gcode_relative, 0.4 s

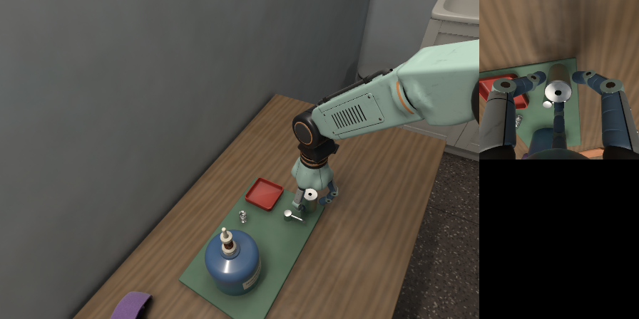R 414 -299 56, 1 0 -100, -54 84 0, 47, tips 0 -31 147, 27 16 146, -27 16 146. Camera 397 159 706, 26 -63 -73, -96 -26 -12

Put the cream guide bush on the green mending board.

G91 G1 X0.6 Y0.9 Z31.4 A0.0 B0.0 C0.0 S44.0
M100 (thumb) 0.0 2.6 -0.4
M100 (index) -3.2 -1.5 -0.4
M100 (middle) 2.0 -1.4 -0.5
